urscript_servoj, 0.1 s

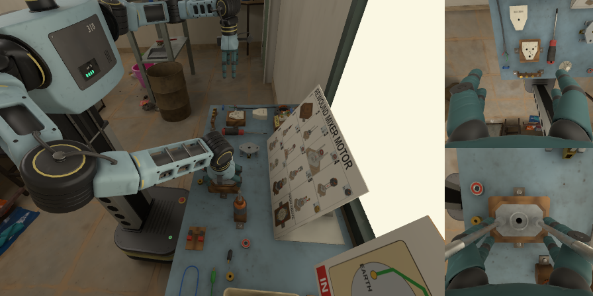R joints 67 37 -94 82 -92 59 -142, 491 -124 49, -3 29 -96, 100 6 -1, 72, tips 19 -44 131, 19 45 130, -19 52 131, -19 -52 131. L joints 73 63 -69 102 -96 97 -53, 476 309 247, 0 0 -100, 0 -100 0, 112, tips 19 66 131, 19 -66 131, -19 -66 131, -19 66 131. Torso joints 778. Base. Camera 589 -543 619, -15 70 -70, 99 14 -7
servoj([1.1708, 0.6544, -1.6449, 1.4329, -1.6083, 1.0271, -2.4705]) # right
rq_move(90) # right
set_thumb([0.019, -0.044, 0.131]) # right
set_index([0.019, 0.045, 0.130]) # right
set_middle([-0.019, 0.052, 0.131]) # right
set_ring([-0.019, -0.052, 0.131]) # right
servoj([1.2770, 1.0987, -1.2038, 1.7747, -1.6795, 1.6971, -0.9259]) # left
rq_move(0) # left
set_thumb([0.019, 0.066, 0.131]) # left
set_index([0.019, -0.066, 0.131]) # left
set_middle([-0.019, -0.066, 0.131]) # left
set_ring([-0.019, 0.066, 0.131]) # left
set_torso([0.778])
set_base([0.000, 0.000, 0.0000])

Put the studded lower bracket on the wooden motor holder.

rq_move(82) # right
set_thumb([0.019, -0.047, 0.131]) # right
set_index([0.019, 0.047, 0.130]) # right
set_middle([-0.019, 0.056, 0.131]) # right
set_ring([-0.019, -0.056, 0.131]) # right
set_base([0.000, 0.000, 0.0002])
